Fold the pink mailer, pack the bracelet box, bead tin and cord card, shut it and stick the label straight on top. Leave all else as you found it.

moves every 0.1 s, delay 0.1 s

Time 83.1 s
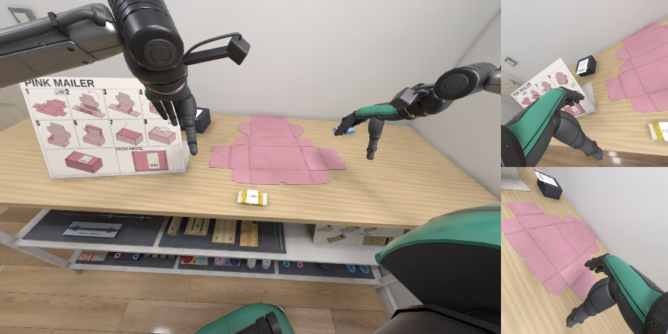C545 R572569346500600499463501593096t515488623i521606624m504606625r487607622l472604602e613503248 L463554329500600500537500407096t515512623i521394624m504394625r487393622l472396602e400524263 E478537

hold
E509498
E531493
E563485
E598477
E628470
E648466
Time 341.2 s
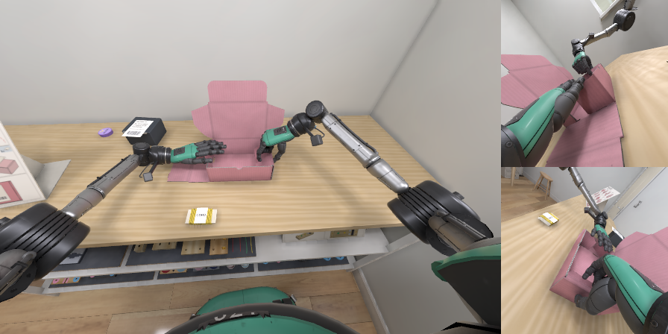C548 R511608355486599499401486498021t514522624i515573626m507544567r490541560l478541554e582574288 L455621358560579512423561482030t556396574i527356597m504346602r482355597l460378585e408573274 E492543

Rt500500501m500499505r500500502l500500502
Rm500500502r500500502 Lt500503505
Rt500501500m500500501r500500502
Rr500500502l500500502
R500501502 Lt499503505
R500502502l501500501
hold
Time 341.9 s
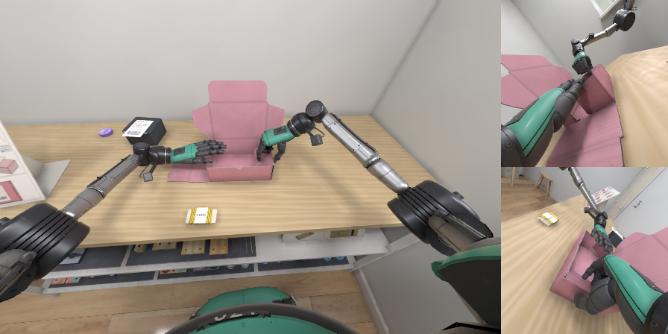C548 R511608356486599500401486498021t515522624i515573626m507544574r490540566l478540559e582574288 L455621358560579512423561482030t556396574i527356597m504346602r482355597l460378585e408573274 E492543

Rl501499501
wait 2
Ri500499499 L500508501t499503505
Ri500498499 L500508503t498503505
L500509505502500502500
Rt500503500i500496500 L500508506t497503506
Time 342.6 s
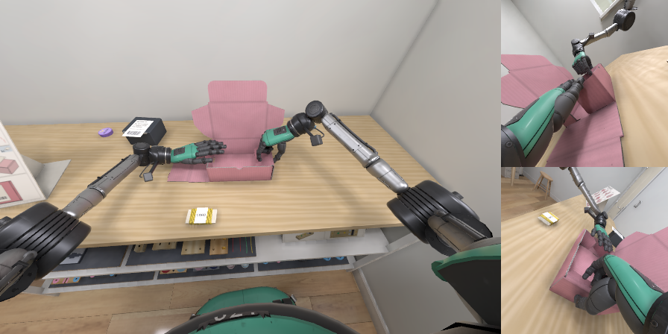C548 R511608356486599500401486498021t515522624i515572625m507544574r490540566l479539560e582575288 L454622359560579512423561482029t554396574i527356597m504346602r482355597l460378585e409573275 E492543

Rt501507499i501493499m500500498r500500498l500500498 L499508506502500502500t497503506
Rm500500497r500500497 L499508505
Rt501507499i501493499m500500497l500500497 L500509503t497502505
R499500501t500508498i500494499m500500497r500500497 L500509502499500501500
Rt500507499m500500497r500500497l501501497 L500508500497500501500t500503505
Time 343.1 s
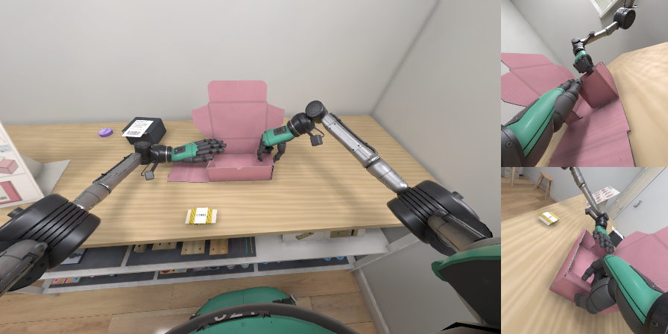C548 R511608356486599500401486498016t515524624i516568625m507544571r490540564l479539558e582574288 L454622361560579513423561484028t549395575i527356597m504346602r482355597l460378585e412571278 E492543

Rt500505499i500498500m500500497r500500497 L500508498495500502500
Rt500503499i500500501m500500497r500500497l500501498 L500509497494500502500
Rt500502500i500501501m500500499r500501498 L500509497494500501500
Rt500502500i500501500m500500501r500501500 L500510496493500501500
Rt500502500m500500503r500501502l500500502 L500510496493500502500r500501501
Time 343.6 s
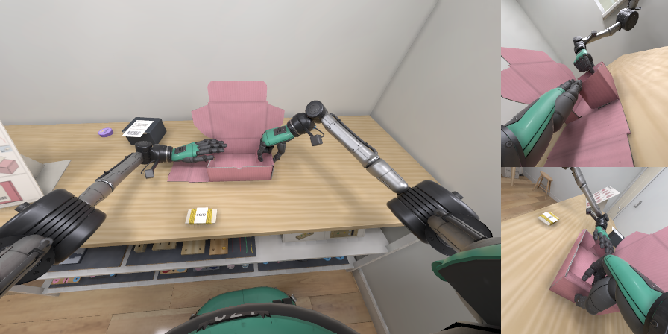C548 R511608356486599500401486498017t515524624i515568625m507544567r490540560l479540554e582574288 L454622361560579508423561480029t547395577i527356597m504346602r482354596l460375582e415570280 E492543

Rt500502500i500501500r500500503 L500510497494500502500t502501501r500501502
Rt500501500m499500503l501499502 L500510497l499505506
Ri500501500r500499502l501499502 L500510496t502500500r500502503l499505507
Rm500500502 L500510495t502500499r500504505l499506507
Rr500500501 L501510495495500501500t503500498
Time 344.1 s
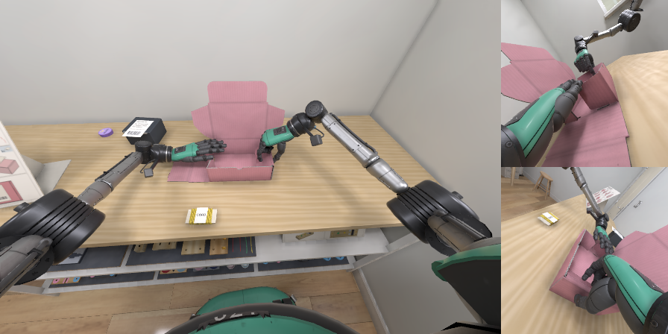C548 R511608356486599500401486498019t515523625i515570625m506544571r490541563l479539557e582575288 L454622360560580506423560478029t547396578i527356597m504346602r483353595l461374581e414571279 E492543

Rm500500501r500500501l500500501 L501510494t504501499r500503503l498506507
Rm500500501 L501510494t504500499l498506507
L500510494t503500499
Rm500500501 L500510494l499507508
Rt500501500r500500501 L500510494t504502500r499500500l499508509
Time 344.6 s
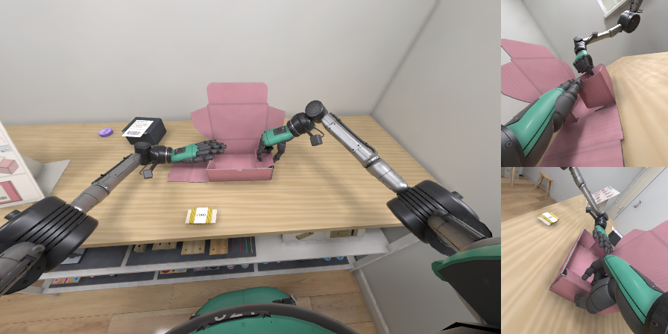C548 R511608356486599500401486498019t515523625i515570625m506544572r490540564l479539558e582574288 L455622358560579505423560477027t549394574i527356597m504346602r483357599l460374581e411572277 E492543

L500510495r499499499
Ll499508509
Lt504502502r500499499l499508509
Lt504502503l500509510
Lt503502503
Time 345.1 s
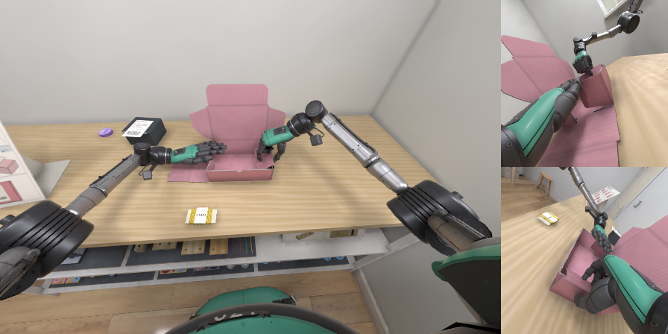C548 R511608356486599500401486498019t515523625i515570625m506543573r490540565l479539558e582574288 L455622357561579505423560477027t548394573i527356597m504346602r482356598l460375583e409573275 E492543

R499499501500500499500 Ll500510510
R499492501500500498500 L499510497495500502500
R498483501500501496500 L499509496493501502500t504503503l499509509
R497478501500501496500 L499509496492501501500l499508509
R496479498500500495500 L500509496492501501500t504503502
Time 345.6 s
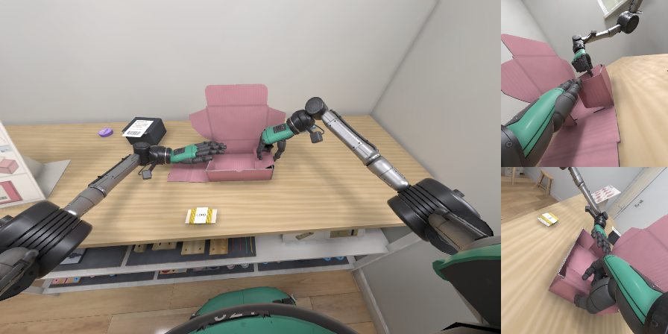C548 R511605356488599500401488499019t515522625i515570625m506543573r490540565l479539558e582573289 L454622357560580504423559476028t548394574i527356597m504346602r482356598l461378586e409573275 E492543

R496484490500500495500t500500499i499501500m500500502r500500501l500500501 L501509497492500501500t504502501l499509509
R496490482500500496500i500501500 L501510497l498509509
R496496473499500496500l500500501 L501511497493500502500t501500500
R495499469499500496500
R494503470499500496500 L501510498t499500500l496508508
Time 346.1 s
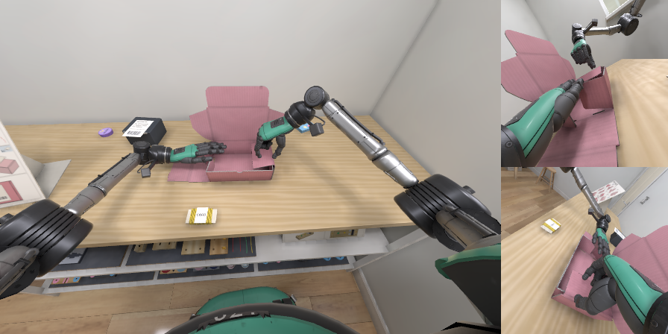C548 R509598349496600500400496499020t515522624i515571625m506543574r490540566l479539559e585571289 L455621356561579501423559475029t551396575i527356597m504346602r482356598l462377585e409572275 E492543

R493507476500500497500 L501510498t499499500l496508508
R492513485 Ll496508507
R491517493t500500501 Lt499499499l497508507
R491518499499500500500e497504499 Lt500500499l497508507
R493517503 Lt499500499l497508508
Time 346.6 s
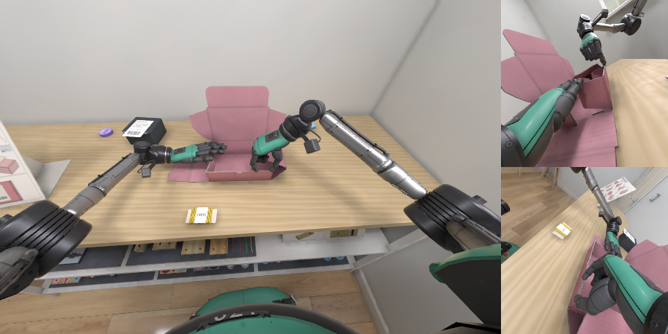C548 R506601338500600501400500499020t515522624i516570625m506543575r490540566l479539559e588574285 L455621356560580500423558475028t551395575i527356597m504346602r482356598l460377585e409573275 E492543

R495519508 Lt503501500l498509508
R496519513t497505500i499503501
R498519517t495508499i498505501 Ll500507507
R500519518t493510499 Lt500501500l500505505
Rt491512498i498507501 L499511503496500501500t500501500
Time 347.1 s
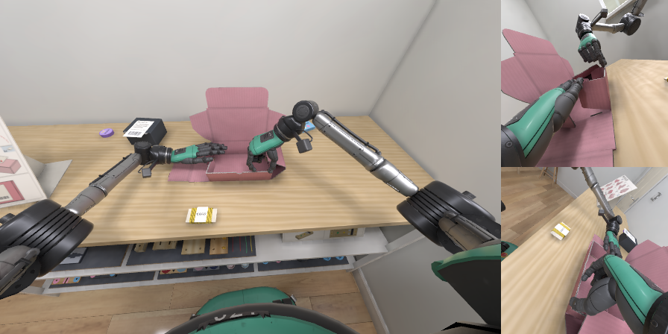C548 R503602341501600501400501500026t521514625i516567624m506543575r490540566l479539559e585573289 L455621356560580500423558474029t553395574i527356597m504346602r482356598l458380587e409573277 E492543

Rt490514498i498508502 L500512503498500501500t501501500l500506506
R500522505t490515498i499508502 L500512503499500501500t501500500l500506506
Rt490516498i499508502 L499512503500500501500t505501500l500505506
Rt492514498i499509502 L499512504501500501500
Rt494512498i499510502 L499513504501500501500t503501501
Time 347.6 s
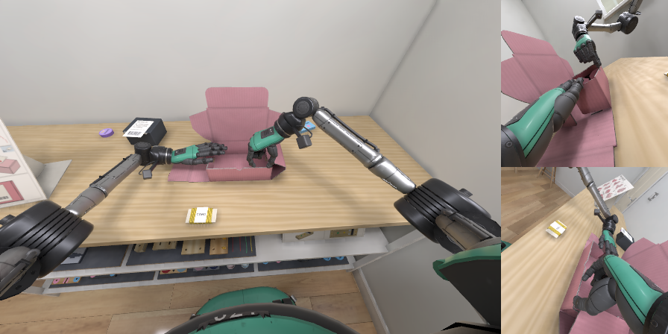C548 R504601343500600502400500500020t515521624i515568625m507543575r490540566l479539559e584573289 L455622357560580503423559477029t553395574i527356597m504346602r482356598l459378586e409573276 E492543

Lt500501502l501506506
Rt498507499i500511502 Lt501502502
Rt499504499i500512502 Lt501502503
Rt499501500i500513502 Ll500504504
Rt500499500i500514502 Lt501502504
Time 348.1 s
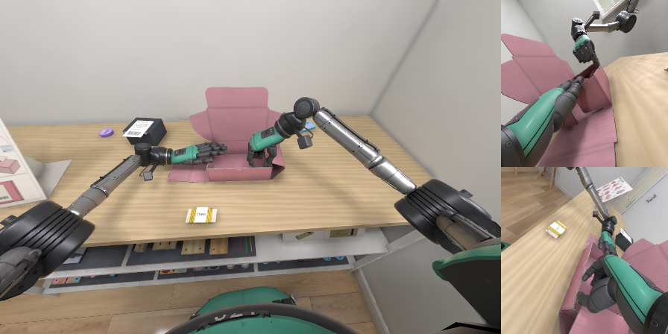C548 R503601343499600502400499500011t512529623i515568625m507543575r490540566l479539559e584573289 L455622357560580506423560479028t555395572i527356597m504346602r482356598l460379587e410573276 E492543

Rt500498501 Lt501503504
R499522501t500497501i499515502 Lt502503504
Rt501495502i499516502 Lt499502504
Rt501494502i499517502 Lt498502505l500503504
Rt502493502 Lt500502504
Rt502491502i499518502 Lt501503505l500503503
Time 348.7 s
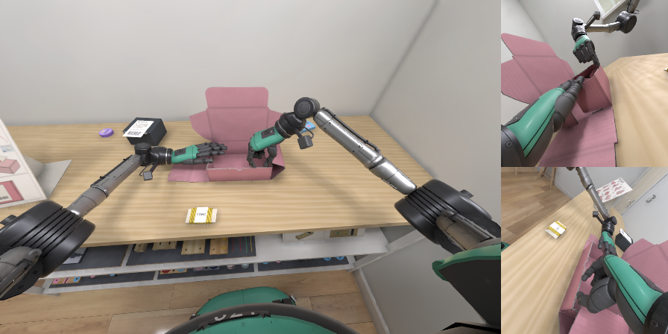C548 R503601343498600502400498500011t513529623i516568625m506543575r490540566l479539559e584573289 L455622357560580505423560479029t555395573i527356597m504346602r482356598l460378586e410573276 E492543

Rt503490502i499519502 Lt502504505l500503503
Rt503489502i498520502 Lt503504504l500503503
Rt503487502i498521501 Lt501503505l500503503
R500522501t504486502i498522501 L499512502t501504505
R500519502t504479502i498530500
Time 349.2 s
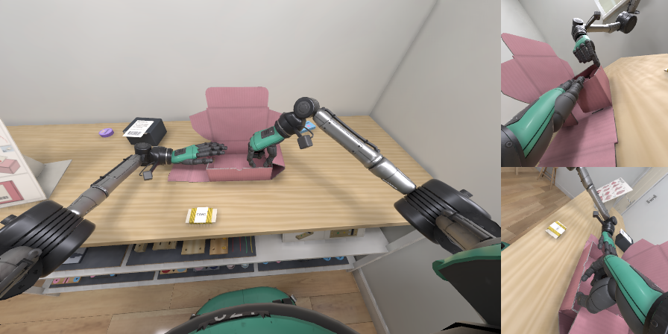C548 R503601343498600502400498499012t513528623i516567625m506543575r490540566l479539559e584573289 L455622357560579505423560478029t556396573i527356597m504346602r482356598l460378586e410573276 E492543

R500516503t505477501i499529499 L499512503t500503505
R501512504t504478500i499525498 L499512504t501503505
R501508504t504481500i500508499 Lt502504504l500503504
R503502505i500486501 Lt502504504
R504495505i501481501 L501511500t503504503l499504505
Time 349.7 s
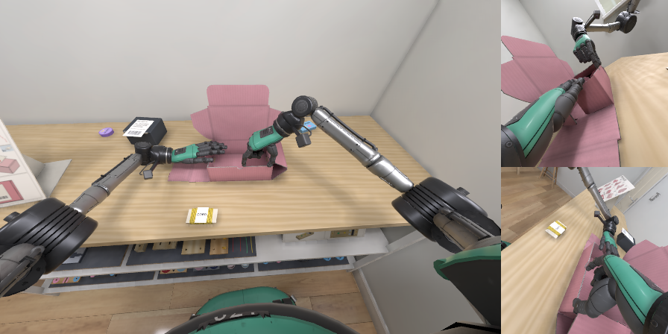C548 R503601343501600501400501499042t516513624i514598624m506543575r490540566l479539559e584573289 L455622358561579505423560479030t554396575i527356597m504346602r482356598l461376584e412572277 E492543

R507488507499500504500t500498500i501495501 Lt503504504
R510484509500500507500t498522499i501490500m500500497r500500498l500500498 Lt505504503l499505505
R517483513500500511500t498538495i502478498r500500497l501500497 Lt506504502
R523484516500500515500t499540492i503470495m500500497 L500512498498500502500t506503502l499505506
R527487518499500518500t499527492i503473492m500500497r500500497l501501497 Lt506503501l499505506
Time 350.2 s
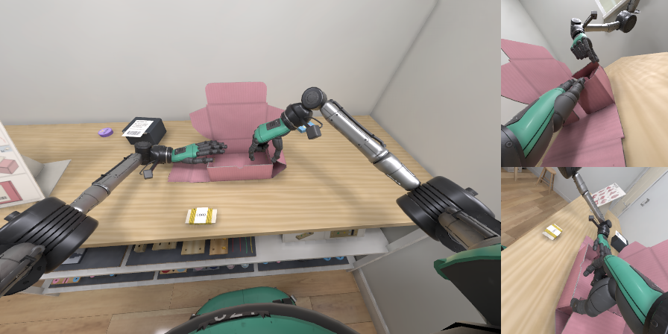C548 R507595346492600500400492499024t519521624i515576626m506544572r490540564l479539558e586571288 L455622358561579505423560478031t555397575i527356597m504346602r482356598l460376584e411572277 E492543

R528492518499500519500t496479503i499514501m500500502r500500502l500500502 Ll499506507
R526498516500500519500t495466506m500500502 Lt501502502
R525503514500500519500t496470505i498520504r500500502l500499504 Lt500501502l500507508
R525506513500500519500t497484501m500500502r499500502 Lt499501503
R523507512500500518500t498495500l500500501 Ll500507508
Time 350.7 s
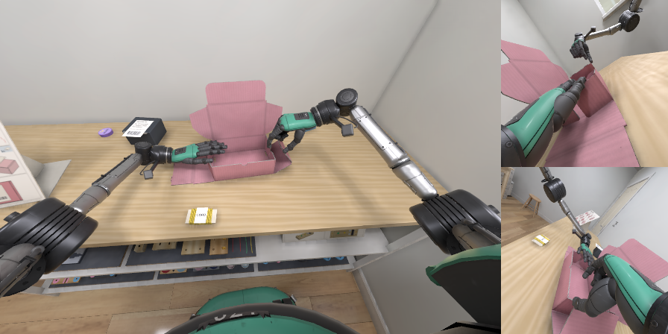C548 R519591353461592500408461500031t516514624i516576625m506543573r491540565l479539559e590574282 L455622358560579506423560479031t557397574i527356597m504346602r482356598l460376584e411572276 E492543

R515506508500500512500t500504500 Lt500501502
Rt501507500 Lt499501502l500507508
hold
Ll499508508
Rt500502500 Lt499501502l499509509
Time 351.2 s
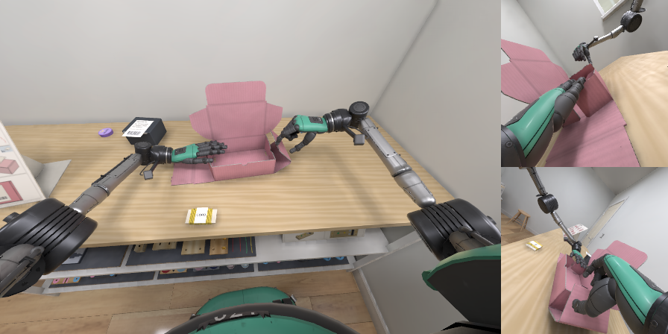C548 R525592356445584500416445499031t515514625i515577625m506543574r490540566l479539560e589577280 L455622358560579507423560480030t556397575i527356597m504346602r482356598l460376584e411573276 E492543

Ll499509508
Ll499507506
R499501503 Lt501501502
Ll499506506
Lt499501502
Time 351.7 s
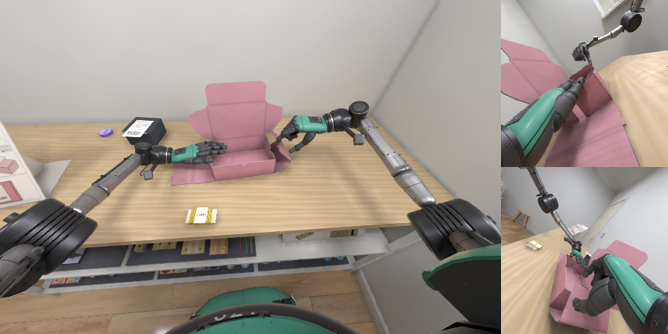C548 R525592356446584500416446499029t515516625i515577625m506543574r490540566l479539560e589577281 L455622358560580507423560480030t556396574i527356597m504346602r482356598l461379586e411573276 E492543

Lt499501502
hold
Ll499506506
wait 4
R506508508499500503500
R513515515499500506500
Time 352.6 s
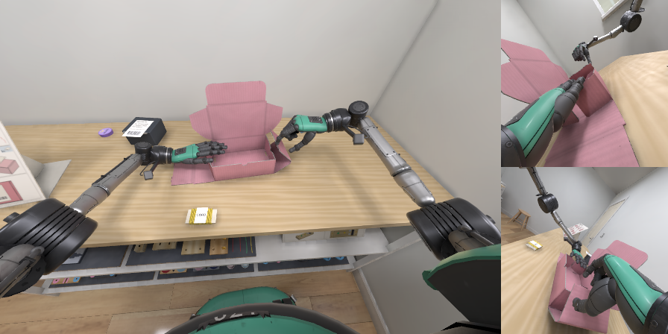C548 R525592356446584500416446499029t515516625i515577625m506543574r490540566l479539560e589577281 L455622358560580507423560480030t555396574i527356597m504346602r482356598l460378586e411573276 E492543

R517519519499500507500 Lt500502503
R517518519500500507500 L500510499
R516517518500500507500 Lt499502503l499505506
R514516516500500507500 Lt498501503
R507512513499499506500 Lt498501503l499505505
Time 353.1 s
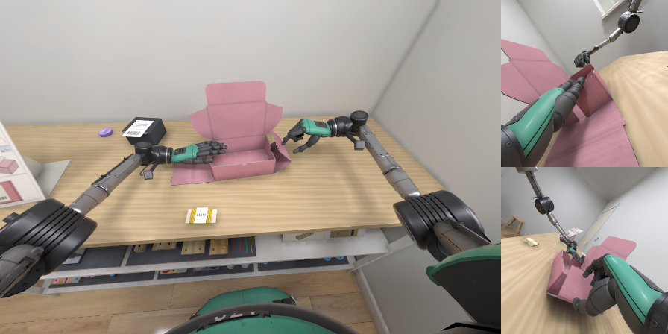C548 R532599364437577500423437500029t515516625i515577625m506543574r490540566l479539560e583576286 L455622358560580506423560480030t555396574i527356597m504346602r482356598l460378585e411573276 E492543

R498506509499499504500 Lt498501502l499505506
R486500504500498501500 Lt497500502
R478496499500496500500 L499510499t498501502
R473495496500494500500 Ll499508508
R471497496500494500500 Lt497500502l499508509
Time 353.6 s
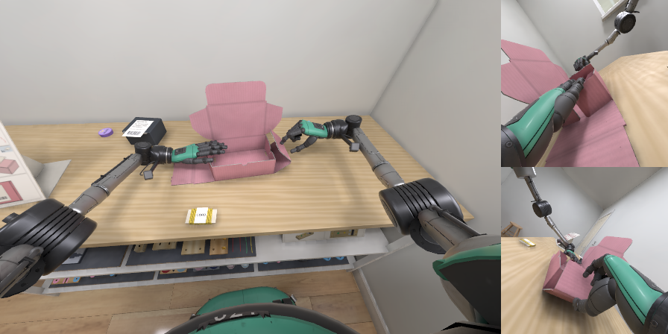C548 R529601367432573497427432497029t515516625i515577625m506543574r490540566l479539560e577575291 L455622358560580507423560480030t554396575i527356597m504346602r482356598l460375583e411573276 E492543

R472501497500495498500 Lt499501501
R472507497500496497500e493501502 Lt500501501l499505505
R473508497500496494500t500498500e496501502 Lt499500501l500507507
R479503498501497490500e499499501 Lt501501501
R484503499502498485500e501498501 Ll499506506
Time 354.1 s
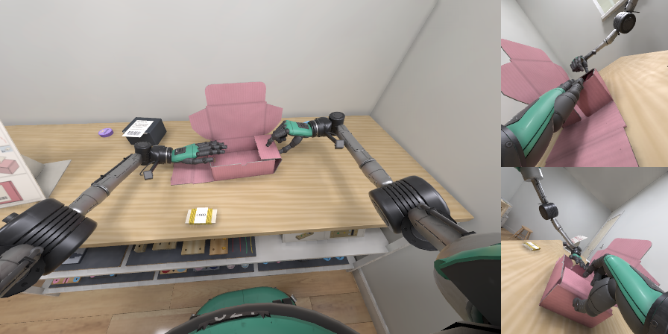C548 R517601364436576492424435491030t515515624i515577625m506543574r490540566l479539560e574575292 L455622358560579507423560480030t552396575i527356597m504346602r482356598l460376584e411573276 E492543

R487503500502499483500e503495502 L500511498t499500500l498507507
R490504501502500481500 L500510498t501500500l497506505
R491504501502500480500t501502500 Ll497506505
R493504501503500480500 Lt501500500l497505504
R493505501503500480500t501503500 Lt499499500l497505504
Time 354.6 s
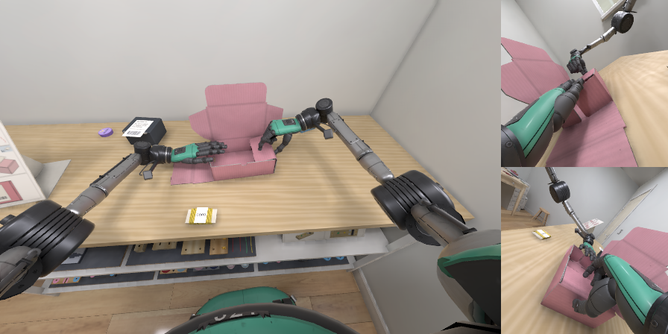C548 R511603363461592494409461487031t515514624i515577625m506543574r490540566l479539560e574572294 L455621358560580508423560481030t553396575i527356597m504346602r482356598l461377586e410573276 E492543

R494506501503500481500 Ll497505503
R494505501502500482500 Lt499499500l497504502
R496504501501500488500 Lt499500499l497504502
R498502501 Ll496503501
Rt500503500 Ll496502500
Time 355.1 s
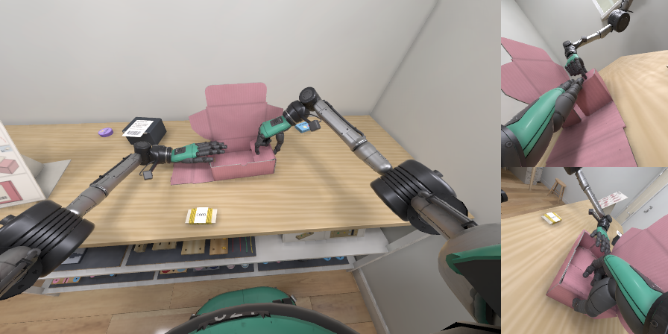C548 R510605363491600498401491486030t516515624i515577625m506543574r490540566l479539560e573568297 L455621358560580508423560481029t552395575i527356597m504346602r482356598l461377586e410573275 E492543

L500510499t498500500l496502500
Lt499500501l497502500
Ll498501499
Rt499502500 Ll498501499
Lt498500501l498502500
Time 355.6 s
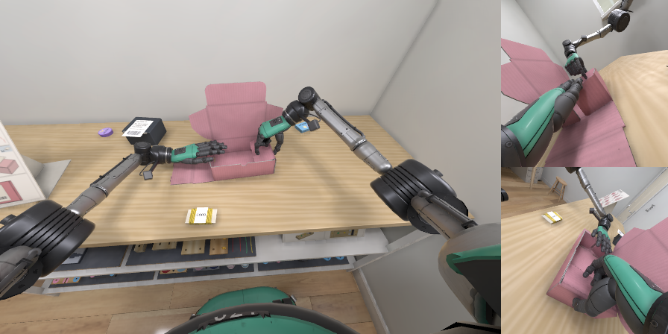C548 R510605363491600498401491486030t516516624i515577625m506543574r490540566l479539560e573568297 L455622358560580507423560480028t551395574i527356597m504346602r482356598l459375582e410573275 E492543

L500509499l499501499
Rt499503500 Ll499501499
R498501501 Ll499501499
R496501501 Ll499501499
R494501501 L500509499l499501499
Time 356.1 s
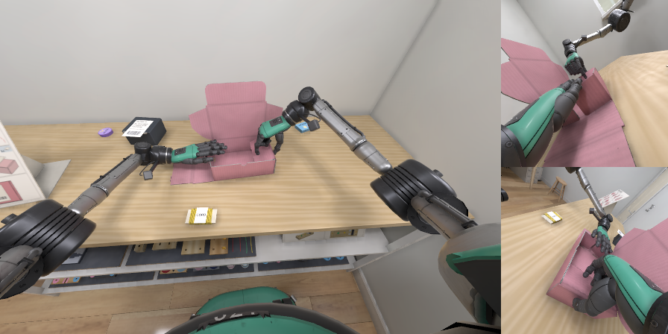C548 R510605362491600498401491486030t515516625i515577625m506543574r490540566l479539560e573568297 L455622358560580506423560479028t549394574i527356597m504346602r482356598l459373579e410573276 E492543

R493501501 Ll499501499
R493501500 Ll499501500
R501501501 Lt500501502l499502500
Rt500509499
Rt500510499
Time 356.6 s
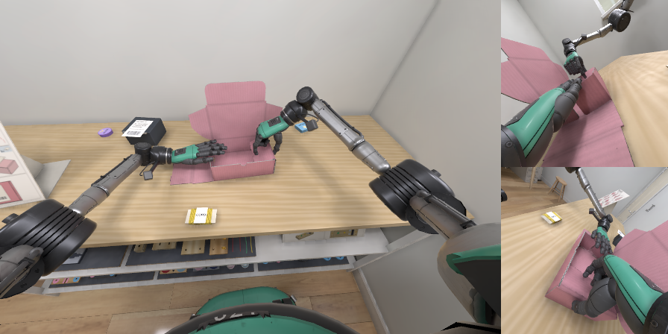C548 R509605362491600498401491486032t515513625i515577625m506543574r490540566l479539560e573569297 L455623357560580506423560479027t549394573i527356597m504346602r482355598l459372578e410573276 E492543

Lt500502504l500502501
Ll500502502
Rt500507499 Lt499502504l501502504
L499508500r501501501l501502505
R498502501500500498500t500502500i500495500 Lt499502504
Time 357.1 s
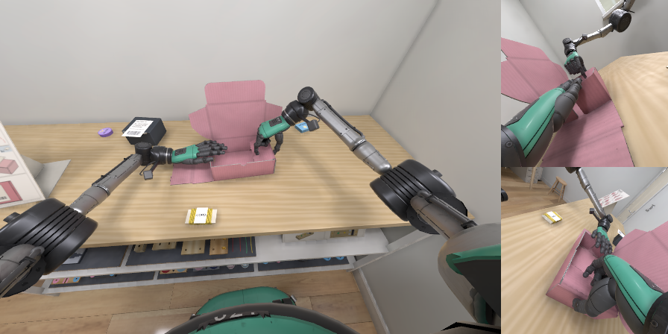C548 R510605362491600498401491486030t515515624i515577625m506543574r490540566l479539560e573569296 L455623357560580505423559478027t549394573i527356597m504346602r482355597l459375580e411573276 E492543

R499503501501499496500t500500501 Ll501503505
R500504502502499494500 L499509499t499502504l501503505
R501505502502500494500t500508499i500496499r500500499 L499510499t499502504r499500500
R502505502501501495500t500510498i500495499m500500498r500500498l500500498
R503504502500500497500t500510498i500494499m500500497r500500497 Ll501505506
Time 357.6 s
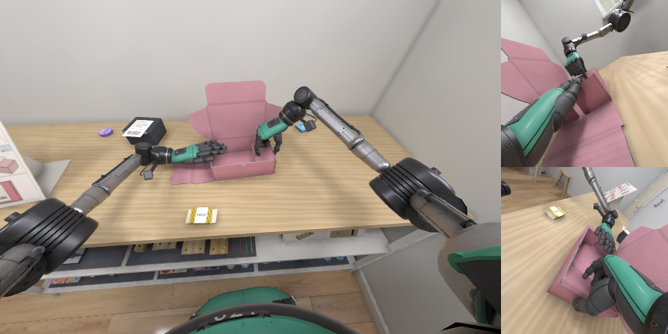C548 R510607363499600500401499485026t515517625i515573625m507543574r490540566l479539560e573568297 L455623358560580505423560479028t550394574i527356597m504346602r483356598l460373580e411573276 E492543

R503504502t501509499i501494499l500500498 Ll501506507
R503504502500500502500t501508499i501493499m500500498r500501498l501501498 Ll501506508
R504504502499500505500t501509499i501492499m500500498r500501498 Ll500505507
R504503502499500506500t501510499i501492499m500500498l501501498 Lt499502504l500506507
R504503502499500507500t501510498i501492498m500500498 Ll499507508
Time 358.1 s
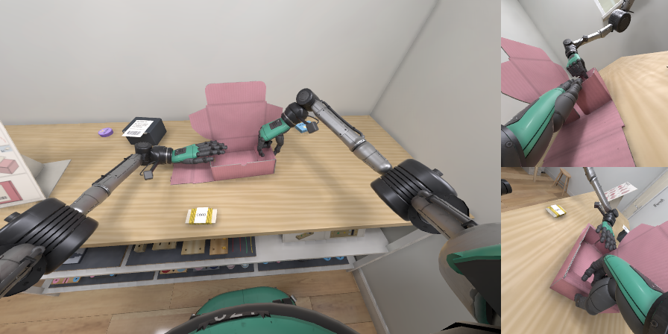C548 R512608363496600500401496485015t515525623i516566624m507543570r490541562l479540557e574568297 L455622358560579506423560479028t549394575i527356597m504346602r482356598l461374582e411573276 E492543

R503504502499500508500t501511498i501491498r500500499l500500499 Ll499507508
R503504502498500509500t501511498i501491498m500500499r500500499l500500499 L499510499t500502503l499508509
R503503503498500510500t501511498i501491498m500501499r500501498 Lt501502503
R503504502498500511500t501512497i501491498l500500499 Lt501502503
R503504502498500512500t501513496i501490497m500500499 Ll499508508
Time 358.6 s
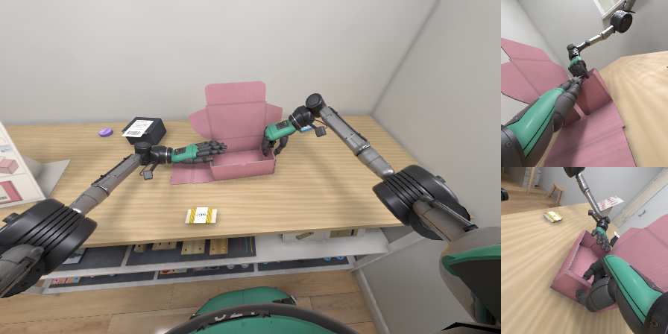C548 R514608364482598498403482486004t516532623i517558623m507544568r490541560l479540555e575570295 L455622358560579506423560480029t550395575i527356597m504346602r482356598l460376584e411573276 E492543

R502504502498499510500t501513496i501489497m500500499l500500499 Lt501502502
Rt501513496i501489496r500500499 L500511499t502502501
Rt501513496i501488495m500500499 L500510499
Rt501515495i502486494m500500499l501501499 Lt503502501
Rt502516495i503485494m500500499r500501499 Lt502501501
